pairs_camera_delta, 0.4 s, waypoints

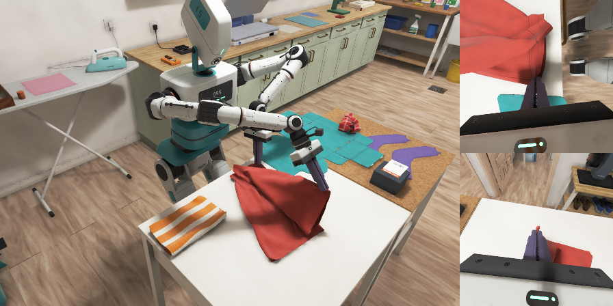R 343 125 1170, 45 89 4, -71 39 -58, 3. L 133 39 1511, 4 90 43, -72 -27 64, 3. Base. Camera 1099, 3 -81 -59

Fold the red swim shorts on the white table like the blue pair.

R: position x=-2 y=-31 z=-33 rotation rx=-0.8 ry=+0.3 rz=-0.5 grip=+3 | L: position x=+0 y=+0 z=+0 rotation rx=+0.1 ry=-0.1 rz=+0.1 grip=-3 | base forward=+0 left=+0 turn_left=+0.0
